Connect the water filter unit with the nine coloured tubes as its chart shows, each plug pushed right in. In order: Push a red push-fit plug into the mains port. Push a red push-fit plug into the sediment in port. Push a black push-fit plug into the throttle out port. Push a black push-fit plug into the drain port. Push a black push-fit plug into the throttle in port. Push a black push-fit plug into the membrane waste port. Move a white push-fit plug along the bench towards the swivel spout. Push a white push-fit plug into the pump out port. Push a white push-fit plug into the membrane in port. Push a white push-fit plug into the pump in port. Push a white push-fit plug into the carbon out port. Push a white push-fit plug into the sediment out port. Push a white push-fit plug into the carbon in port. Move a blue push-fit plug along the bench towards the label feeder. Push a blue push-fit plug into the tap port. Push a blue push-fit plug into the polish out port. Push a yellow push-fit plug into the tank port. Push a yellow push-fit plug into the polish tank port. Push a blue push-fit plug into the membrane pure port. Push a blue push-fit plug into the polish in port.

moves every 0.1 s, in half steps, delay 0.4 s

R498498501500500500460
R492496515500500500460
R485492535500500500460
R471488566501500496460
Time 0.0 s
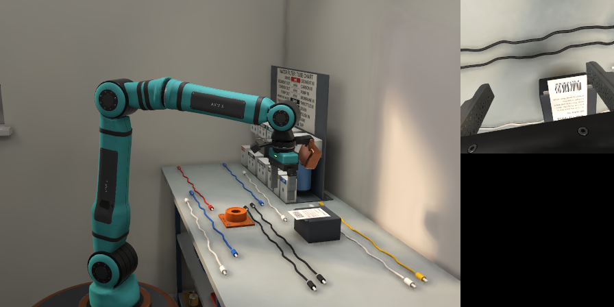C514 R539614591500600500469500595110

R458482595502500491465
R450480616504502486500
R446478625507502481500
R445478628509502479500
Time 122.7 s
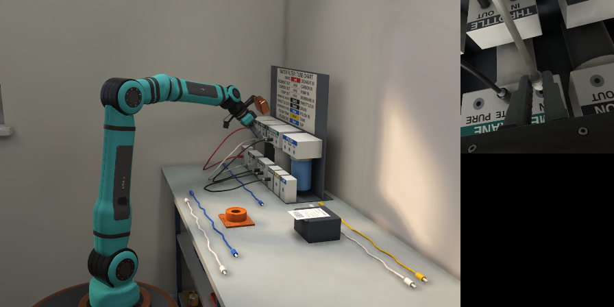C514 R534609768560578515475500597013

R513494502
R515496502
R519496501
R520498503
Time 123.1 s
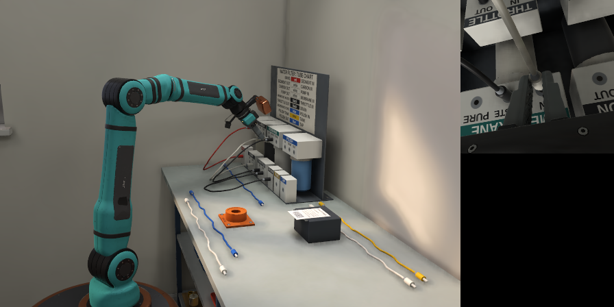C514 R536609768560578515475500597013

R521498502
R520498503
R520498503
hold
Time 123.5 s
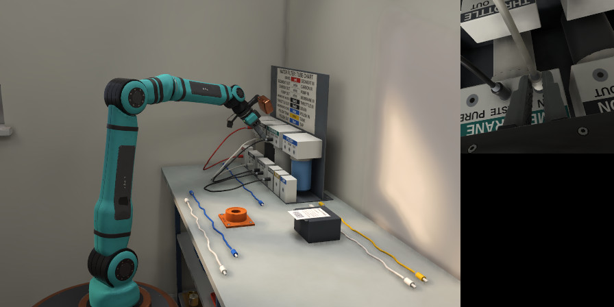C514 R538608769560579515475500597013

hold
hold
hold
R506498498
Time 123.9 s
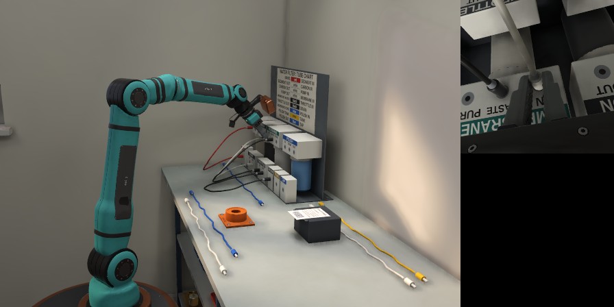C514 R540608770559579515475500597013

R501498498501500496516
hold
R499498496
hold
R493490496
R485474492502498499500
R475454484500496500500
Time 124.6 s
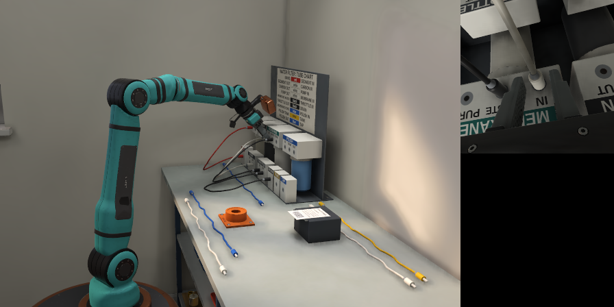C514 R541609770560579515475501597029

R458430462501490502500
R449418438499484502500
R456418413499472504500
R475430397499464504500
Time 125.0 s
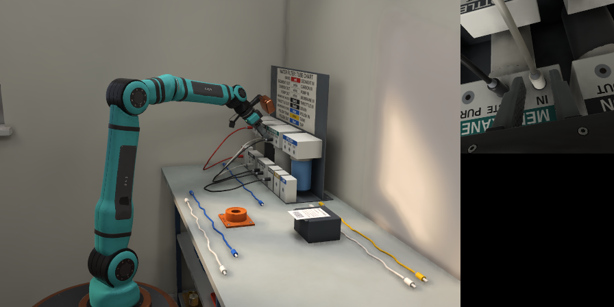C514 R539607769560578516474500597029

R501446394498456507500
R520458396498454507500
R539466402496452507500
R548470405495452505500
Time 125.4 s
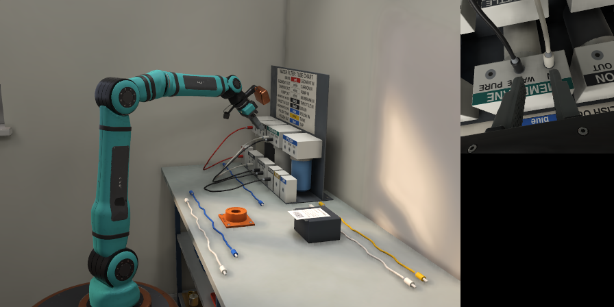C514 R532594759557579522464501593029

R553474408495452505500
R555478409495452505500
R557482409495452505500
R557486409495452504500
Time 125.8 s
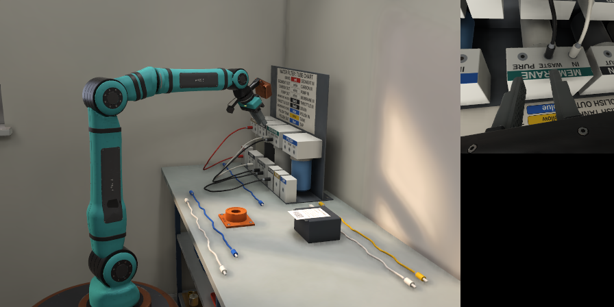C514 R536587741546582534440500580029

R557490409493452504500
R555494407492452502500
R555500409492452502500
R553504408492452502500
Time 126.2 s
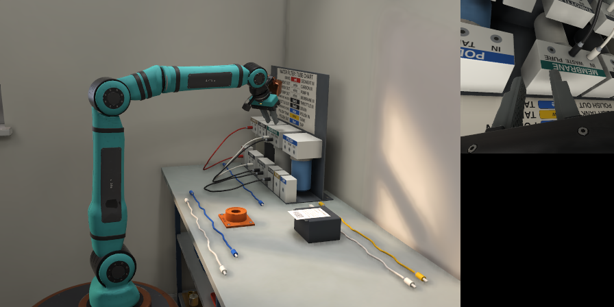C514 R546584726532584543420500560029

R553512408493454504500
R553520408492454502500
R551530409492452502500
R550540407490452501500
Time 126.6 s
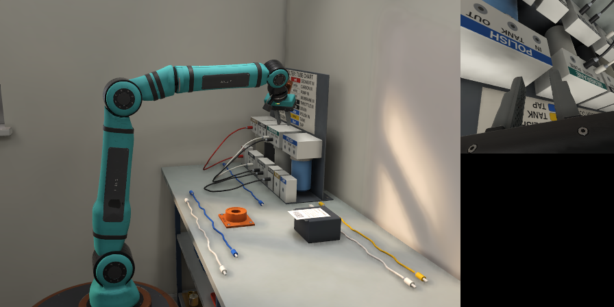C514 R556584711518586547407501536029

R548554407490452501500
R548566407490454501500
R545580410492454500500
R542594415492456500500
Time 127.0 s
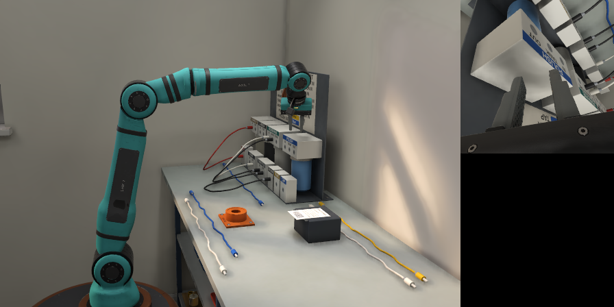C514 R565587696504588547400500508029

R536606423492458500500
R530616431491464498500
R523622442493468498500
R515626452495474497500
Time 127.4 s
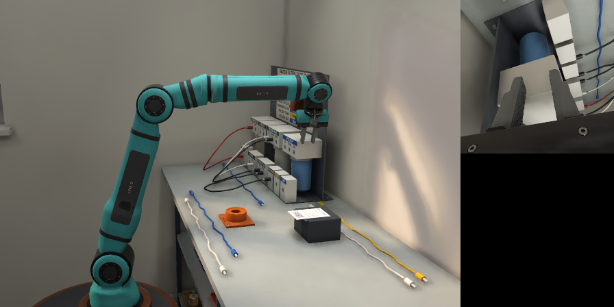C514 R573599680492590542402501481029

R509618464496480499500
R504606476496486499500
R500580485
R498556492498496499500
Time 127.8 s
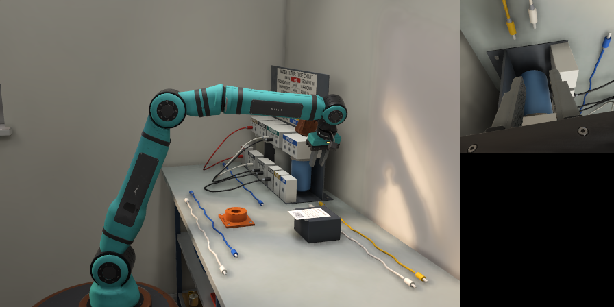C514 R579619669485592536408500460029

R497530497
R498514501
hold
hold
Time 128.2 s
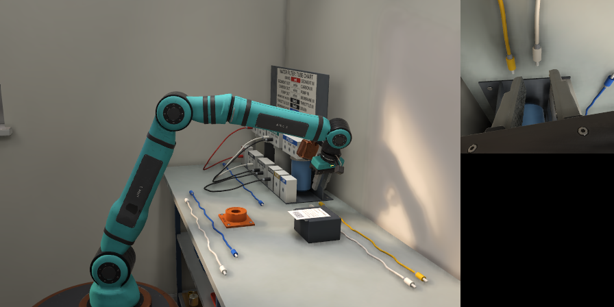C514 R580636664482593533412500453029

hold
hold
hold
hold
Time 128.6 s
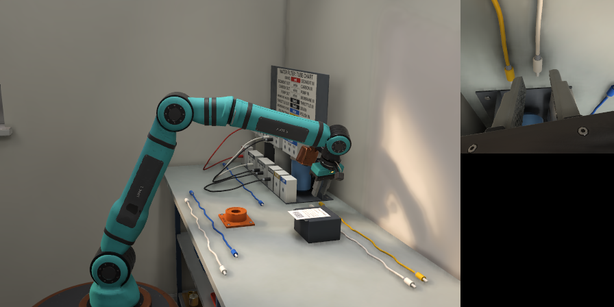C514 R580639664482593533412500453029

R497496503
hold
hold
R499498502
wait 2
R497504503507500504500
R495510504515500508500
R495516505524502512500
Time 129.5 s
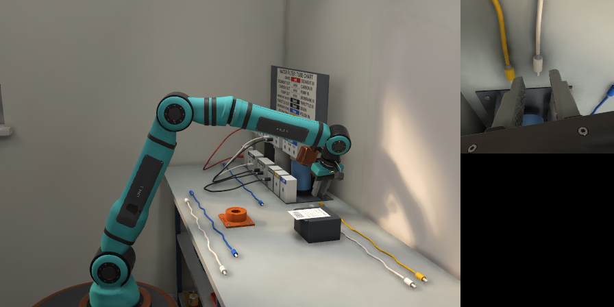C514 R580639665482593533412500453029

R494516508529504515500
R491518511534504515500
R490522515536504517500
R488530518536504517500
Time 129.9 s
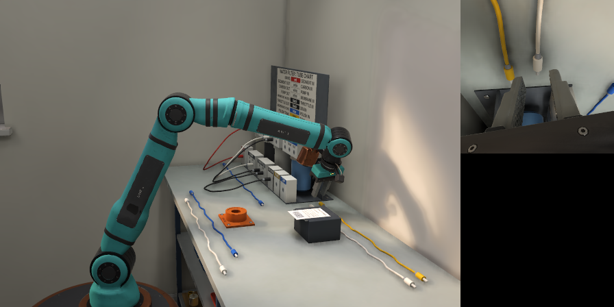C514 R580641665479590539412500453029

R486536523534504517500
R486540525524502512500
R486540523
R490532517505500503500
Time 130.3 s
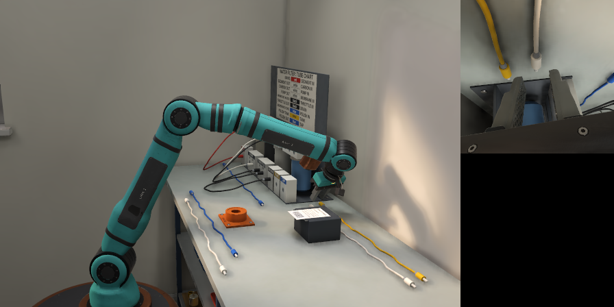C514 R579645667472578556411500455029

R491522511
R495512505
R497506503
hold
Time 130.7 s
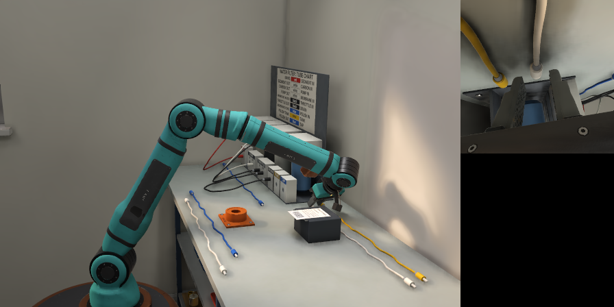C514 R577652671468570564410500456029

R497500503500500500471
hold
hold
R498496501
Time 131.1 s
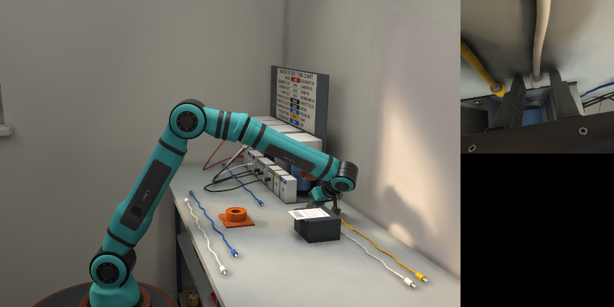C514 R576654671468569565410500456029

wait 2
R497474503499502498500
R491448505499504498500
R477414513500510500500
R460390522500514500500
R445382532500520500500
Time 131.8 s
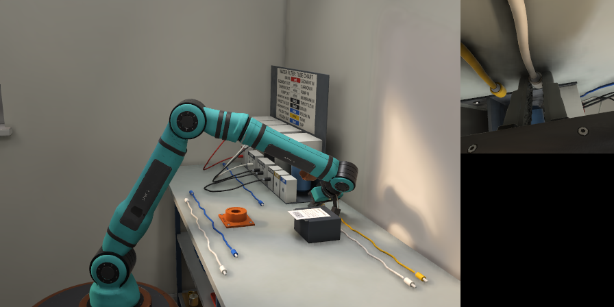C514 R576654671468569565410499456013

R434382540500526500500
R426390548500530500500
R419398552500532500500
R413406558500534500500
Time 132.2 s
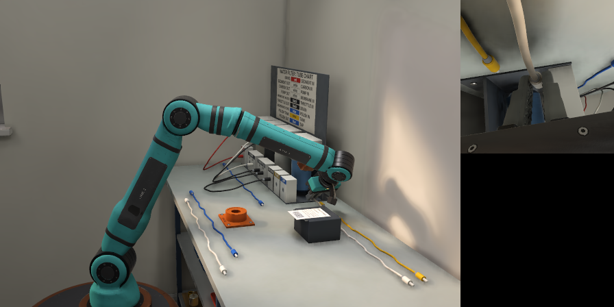C514 R572640674472570566408500462013

R408414564499536498500
R406422571499538498500
R404430573501538498500
R404438577502538499500
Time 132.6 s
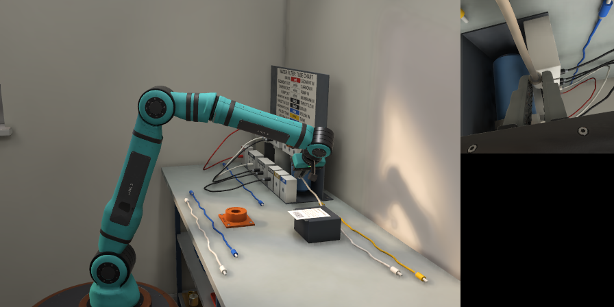C514 R560622681484570570402499478013

R402444580502538499500
R401450584500540500500
R402454586500540500500
R404458588500540500500
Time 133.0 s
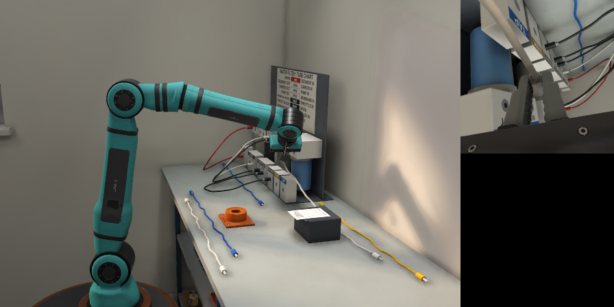C514 R544610693500570571400500500013

R405462591500540500500
R408468595502540499500
R410472599501540498500
R415476597501540498500
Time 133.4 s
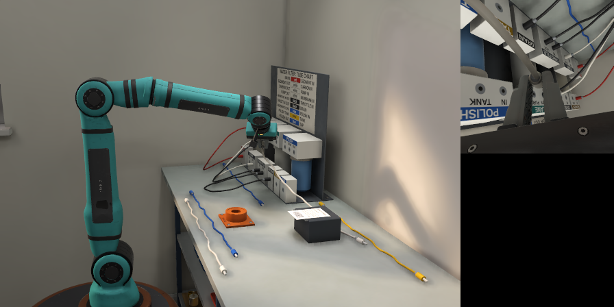C514 R528602707516570569403499523013

R420478598500538500500
R424482599502538499500
R428486599502536499500
R432490603502536499500
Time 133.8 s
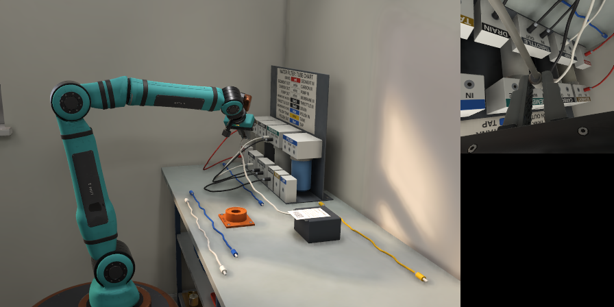C514 R513597723532570563411500545013

R432492605500538500500
R435498608500540500500
R439504613502542499500
R450518616502544499500
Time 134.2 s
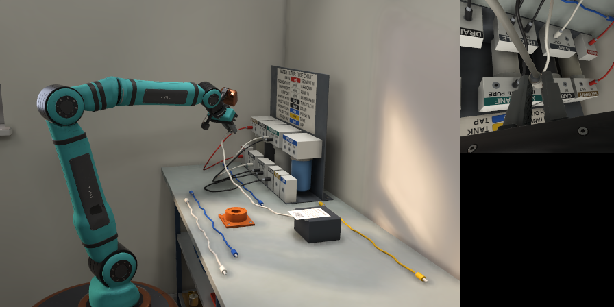C514 R500595739545571555423500564013

R465534618502544499500
R488554610502542499500
R513578596502538499500
R535594578501530498500
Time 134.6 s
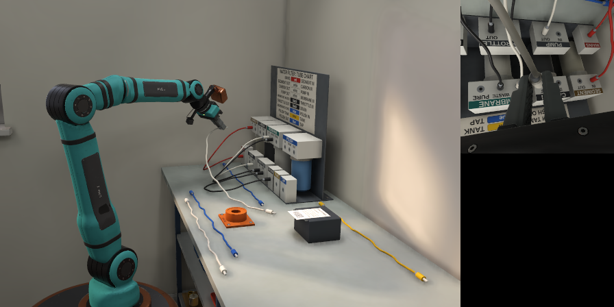C514 R490595758557571542440500580013

R547608564501522498500
R553612554501516498500
R554614551501512498500
R555612553501510498500
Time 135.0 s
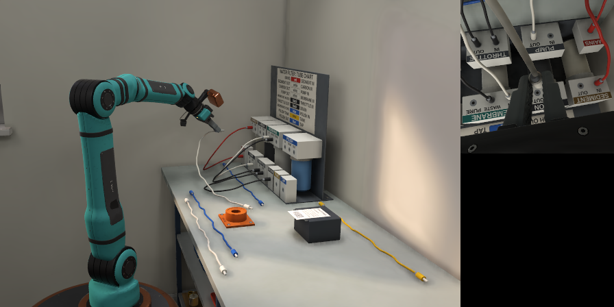C514 R488605776565570528461499592013

R558610556501508496500
R561600553
R563580546501504498500
R558556535
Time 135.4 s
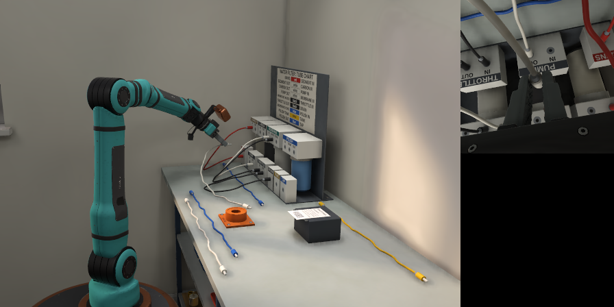C514 R497624786569569522470499595013

R550532521
R534516511
R518502505
hold
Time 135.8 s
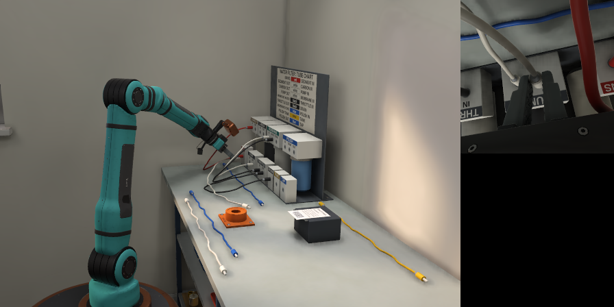C514 R507641795570568519474500596013

R502496499499500498500
R499498498
hold
hold
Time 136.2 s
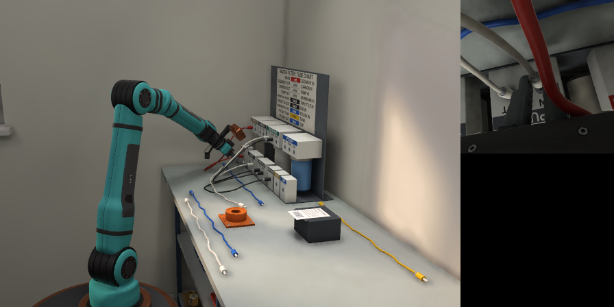C514 R513644798570568520474499597013

hold
hold
R499496496
R500496494
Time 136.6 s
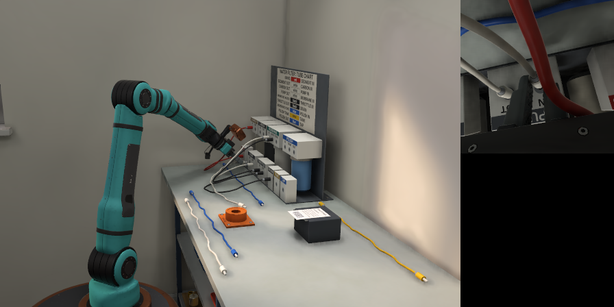C514 R513644798571568519474500597013

hold
hold
hold
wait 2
R506496500
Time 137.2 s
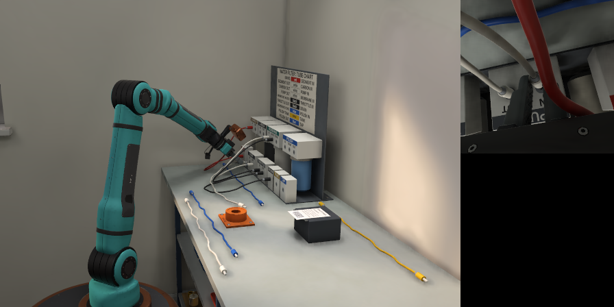C514 R513644798571568519474500597013

R511496503500502500500
R516496504
R516496504
R515496502
R513496501
R515496502
